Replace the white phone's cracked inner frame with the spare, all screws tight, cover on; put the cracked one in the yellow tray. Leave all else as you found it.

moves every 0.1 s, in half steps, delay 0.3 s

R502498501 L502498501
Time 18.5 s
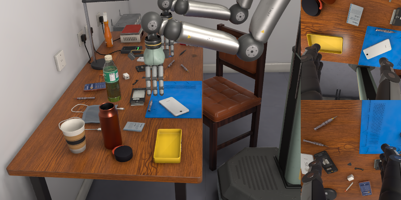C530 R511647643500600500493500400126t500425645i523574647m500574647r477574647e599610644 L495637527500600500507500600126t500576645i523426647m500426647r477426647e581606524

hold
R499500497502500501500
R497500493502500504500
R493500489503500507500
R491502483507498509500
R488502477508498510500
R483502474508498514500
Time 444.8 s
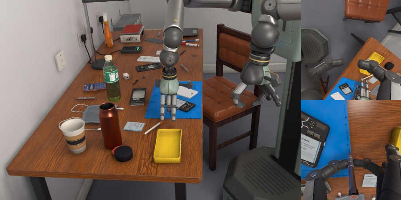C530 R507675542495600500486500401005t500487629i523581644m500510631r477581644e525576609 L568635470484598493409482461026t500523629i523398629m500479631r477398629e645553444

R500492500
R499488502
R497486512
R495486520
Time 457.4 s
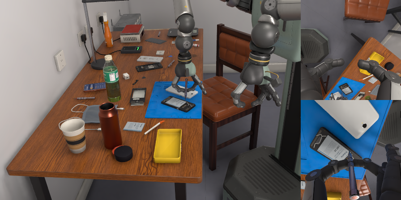C530 R527674573502600496591500542005t500487629i523581644m500510631r477581644e527560638 L568635470484598493409482461026t500523629i523398629m500479631r477398629e645553444

R500502504498382499500e495516497
R498502503498380499500e492520498
R498502503498378499500e494516490
R496502502500378500500e495510488
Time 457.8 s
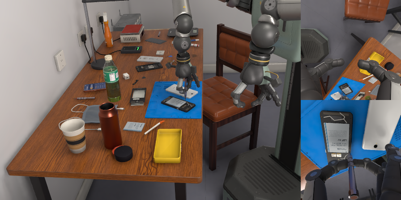C530 R527674574504600499525500597005t500487629i523581644m500510631r477581644e526562638 L568635470484598493409482461026t500523629i523398629m500479631r477398629e645553444

R497502501500380500500e497510486
R498502499500380500500
R500502500500380500500
R498502499500380500500
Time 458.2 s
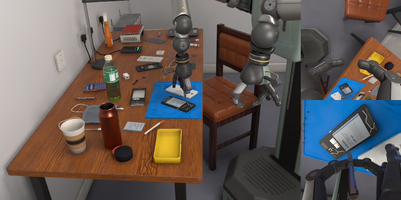C530 R525674574503600503440500580005t500487629i523581644m500510631r477581644e525564636 L568635470484598493409483461026t500523629i523398629m500479631r477398629e645553444

R498502499498388499500
R500502500500430500500
R502502501500472500500t500521484m500466468
hold
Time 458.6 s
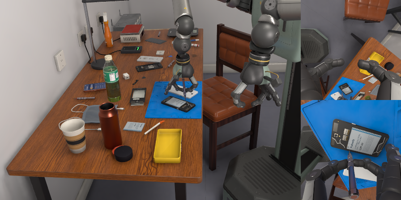C530 R525674574500600504401500517005t500487629i523581644m500510631r477581644e526560632 L568635470484598493409482461026t500523629i523398629m500479631r477398629e645553444

hold
R501492503e502492497
R501486503500508500500e504488500
R501488503500550500500e499500509
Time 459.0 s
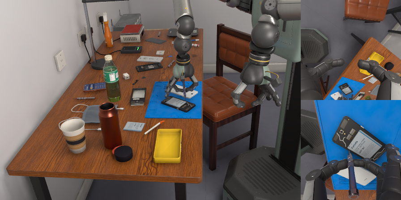C530 R525674574500600505400500505005t500487629i523581644m500510631r477581644e527560632 L568635470484598493409482461026t500523629i523398629m500479631r477398629e645553444

R504494505500594500500
R504498505500614500500
R504500505500618500500
R505498503500618500500
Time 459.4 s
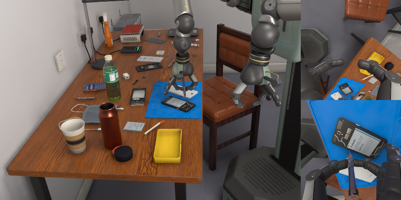C530 R525672574502600504408500540005t500487629i523581644m500510631r477581644e527560634 L568635470484598493409482461026t500523629i523398629m500479631r477398629e645553444

R506498501502618501500e494522518
R506498501502618501500
R506500501500618500500e497518517
R504500500500618500500
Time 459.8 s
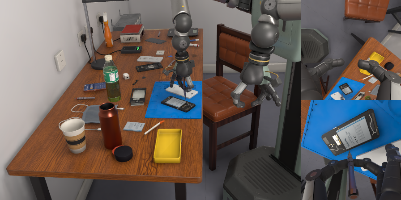C530 R526672574504600501484500599005t500487629i523581644m500510631r477581644e525565639 L568635470484598493409483461026t500523629i523398629m500479631r477398629e645553444

R505498499500618500500
R504498498502620501500
R502498497502620501500e497516505
R502500497500620500500
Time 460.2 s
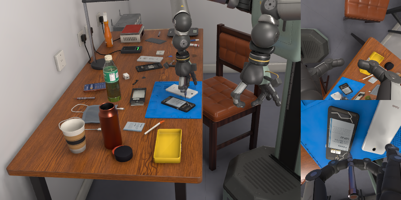C530 R527672574504600497567500574005t500487629i523581644m500510631r477581644e524570643 L568635470484598493409482461026t500523629i523398629m500479631r477398629e645553444

R502498497499618502500
R501498498502618501500e496512495
R499500497502618501500
R499500497500620500500e500490484
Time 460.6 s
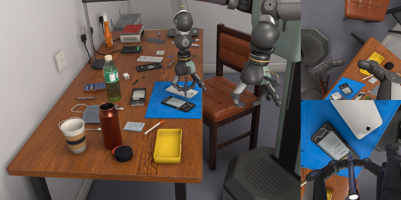C530 R527672573500600495600500506005t500487629i523581644m500510631r477581644e524574645 L568635470484598493409483461026t500523629i523398629m500479631r477398629e645553444

R498500499500618500500
R497496501500618500500e499494486
R497498501500618500500e501484479
R497498501502618501500
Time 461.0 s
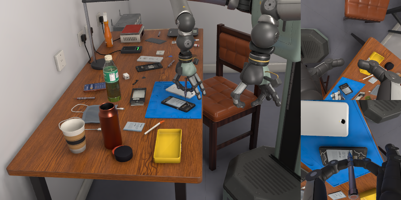C530 R526672572496600497558500419005t500487629i523581644m500510631r477581644e524573642 L568635470484598493409483461026t500523629i523398629m500479631r477398629e645553444

R498500503502620501500e501492479
R498500503500620500500e502488485
R498496503499620502500
R499496506499620502500e498512496
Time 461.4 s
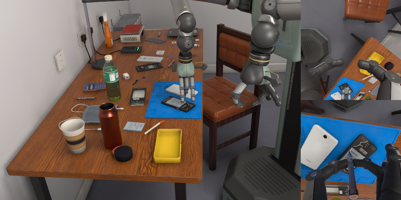C530 R525672572496600501485501401005t500487629i523581644m500510631r477581644e524571638 L568635470484598493409483461026t500523629i523398629m500479631r477398629e645553444

R499500506500610500500
R500500504500568500500
R501500503500526500500
hold
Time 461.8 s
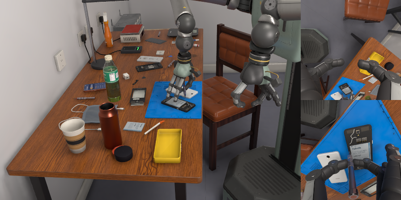C530 R525672573497600504415500448005t500487629i523581644m500510631r477581644e523572638 L568635470484598493409482461026t500523629i523398629m500479631r477398629e645553444

hold
R503506502
R503514502
R502512501
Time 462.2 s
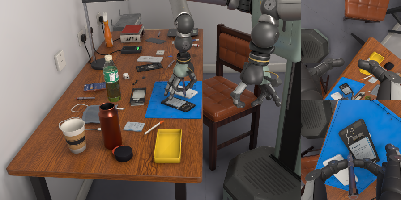C530 R525672573498600504409500458005t500487629i523581644m500510631r477581644e523573638 L568635470484598493409482461026t500523629i523398629m500479631r477398629e645553444

R502502501502492501500
R502502501500450500500e501492494
R503502499500404500500
R503502499500384500500e503482499
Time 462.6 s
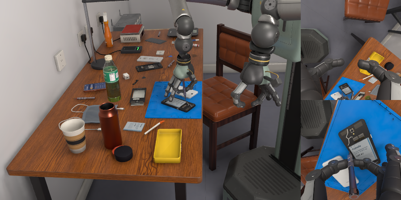C530 R525674573498600505412500452005t500487629i523581644m500510631r477581644e523574637 L568635470484598493409482461026t500523629i523398629m500479631r477398629e645553444

R504502498500380500500
R504502500500378500500
R506502501498380499500e505486508
R506502501498380499500
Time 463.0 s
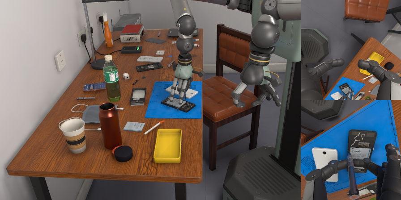C530 R525674572495600502478500403005t500487629i523581644m500510631r477581644e524571637 L568635470484598493409482461026t500523629i523398629m500479631r477398629e645553444

R505502503498380499500
R505502503500380500500e503486507
R504502505500380500500
R504502505498380499500e505484503
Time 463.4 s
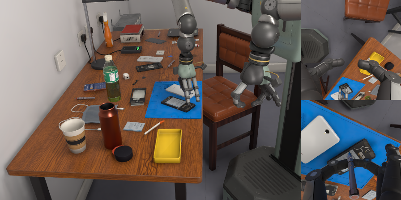C530 R526674572496600497562500422005t500487629i523581644m500510631r477581644e525568639 L568635470484598493409482461026t500523629i523398629m500479631r477398629e645553444

R504502505498382499500
R503502507500380500500
R501502505500380500500e504482493
R501502505498380499500
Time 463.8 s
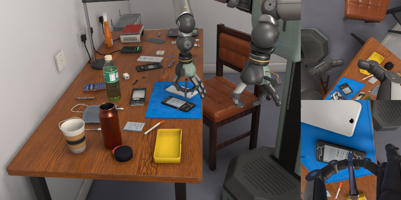C530 R527674573499600495599500488005t500487629i523581644m500510631r477581644e526564640 L568635470484598493409482461026t500523629i523398629m500479631r477398629e645553444

R500502504498380499500e500500493
R499502506498382499500
R497502505500380500500e494512494
R498502503500380500500e491524495
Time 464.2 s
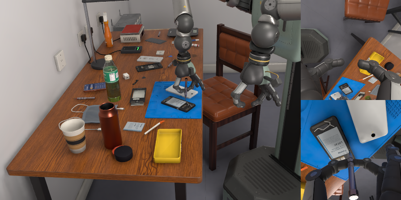C530 R527674574503600497572500570005t500487629i523581644m500510631r477581644e526561639 L568635470484598493409482461026t500523629i523398629m500479631r477398629e645553444

R498502503498382499500
R497502501498380499500e498506485
R497502501500380500500e496508484
R497502501500380500500
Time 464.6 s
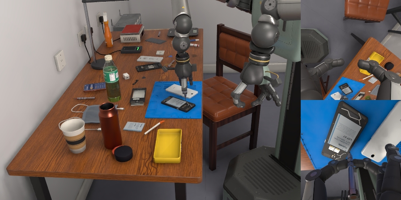C530 R526674574505600501480500598005t500487629i523581644m500510631r477581644e526563638 L568635470484598493409483461026t500523629i523398629m500479631r477398629e645553444

R498502499500380500500
R498502499500380500500
R500502500498388499500
R500502500500428500500
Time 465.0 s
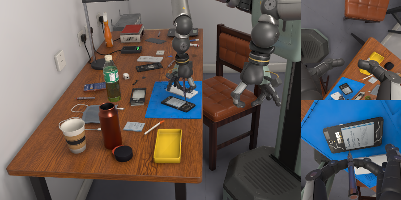C530 R525674574502600505411500546005t500487629i523581644m500510631r477581644e526562634 L568635470484598493409482461026t500523629i523398629m500479631r477398629e645553444

R502502501500474500500
R501502503
hold
R501500503
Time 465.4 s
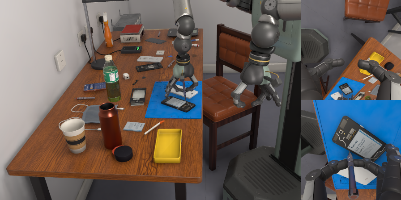C530 R525674574500600505400500505005t500487629i523581644m500510631r477581644e527559631 L568635470484598493409482461026t500523629i523398629m500479631r477398629e645553444

R501492503
R501486503500508500500
R502486501499550502500e501498505
R503494502499594502500e496512511
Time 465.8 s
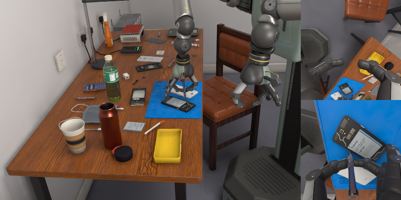C530 R525673574500600505400500506005t500487629i523581644m500510631r477581644e527559632 L568635470484598493409483461026t500523629i523398629m500479631r477398629e645553444

R504498505500614500500
R503500507500616500500
R505500503500618500500
R506498501500620500500e495522520
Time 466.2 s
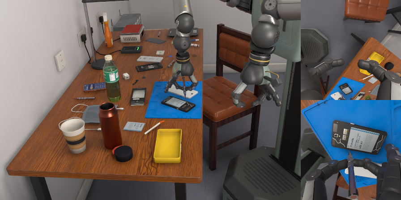C530 R525672574503600504419500559005t500487629i523581644m500510631r477581644e526561635 L568635470484598493409482461026t500523629i523398629m500479631r477398629e645553444

R506498501500620500500
R506498501500618500500
R506500501500620500500
R504500498502618501500e497518510
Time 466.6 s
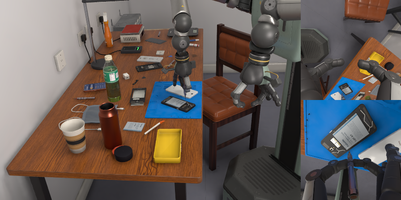C530 R526672574505600500495500600005t500487629i523581644m500510631r477581644e525566640 L568635470484598493409483461026t500523629i523398629m500479631r477398629e645553444

R504500498502618501500
R505498496500620500500
R504498498500620500500e497514505
R501498498500618500500
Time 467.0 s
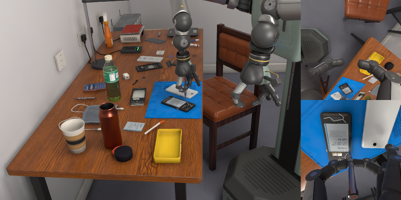C530 R527672573502600496582500558005t500487629i523581644m500510631r477581644e524571644 L568635470484598493409483461026t500523629i523398629m500479631r477398629e645553444

R499498497500618500500
R499500497500620500500e497514489
R499500497500618500500e499490486
R498500499502618501500e499488478
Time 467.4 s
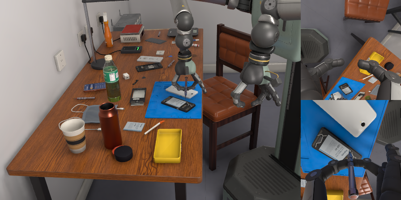C530 R527672573499600495599500483005t500487629i523581644m500510631r477581644e524574645 L568635470484598493409482461026t500523629i523398629m500479631r477398629e645553444

R497498501502618501500e499494478
R497498501500618500500e501486479
R496498502500618500500
R496498502500618500500e500490484
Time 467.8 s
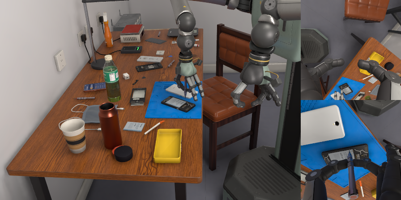C530 R526672572495600498539500408005t500487629i523581644m500510631r477581644e523573641 L568635470484598493409483461026t500523629i523398629m500479631r477398629e645553444

R498498503500620500500e502486480
R498496503499620502500
R500498504499618502500e498512492
R499500506500612500500
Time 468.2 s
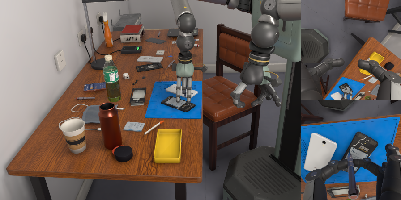C530 R525672572496600502453500412005t500487629i523581644m500510631r477581644e524570638 L568635470484598493409483461026t500523629i523398629m500479631r477398629e645553444

R501500503500570500500
R502500504500524500500
hold
R502498501500500500500
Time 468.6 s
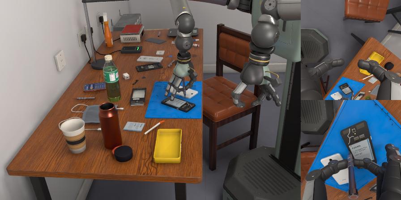C530 R525672573498600504410500456005t500487629i523581644m500510631r477581644e523573638 L568635470484598493409483461026t500523629i523398629m500479631r477398629e645553444

hold
R502508501
R501514503
R501510503
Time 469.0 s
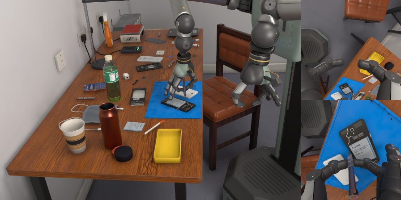C530 R525672573498600504409500458005t500487629i523581644m500510631r477581644e523573637 L568635470484598493409482461026t500523629i523398629m500479631r477398629e645553444

R502502501500492500500
R503502499500450500500
R503502499500406500500e502488497
R504502500500384500500
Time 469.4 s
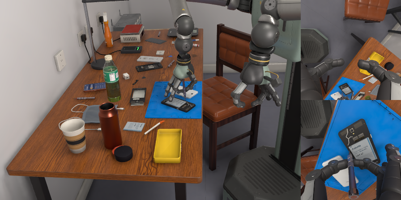C530 R525674573498600504410500456005t500487629i523581644m500510631r477581644e523574637 L568635470484598493409482461026t500523629i523398629m500479631r477398629e645553444

R505502499500382500500e504482498
R504502500498380499500
R504502500498380499500
R506502501500378500500e503488507
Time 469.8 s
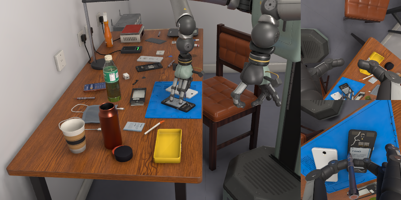C530 R525674572495600502467500406005t500487629i523581644m500510631r477581644e524570637 L568635470484598493409483461026t500523629i523398629m500479631r477398629e645553444

R505502503500380500500
R505502503500378500500e505482508
R506502506498380499500
R504502505498380499500e505484503
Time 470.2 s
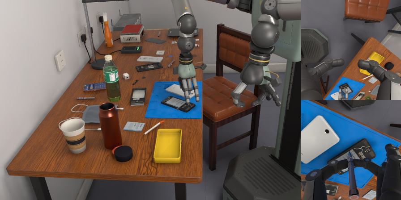C530 R526674572496600497562500421005t500487629i523581644m500510631r477581644e524568639 L568635470484598493409482461026t500523629i523398629m500479631r477398629e645553444

R504502505500380500500
R503502507500378500500
R501502505498380499500e506484494
R500502507498382499500
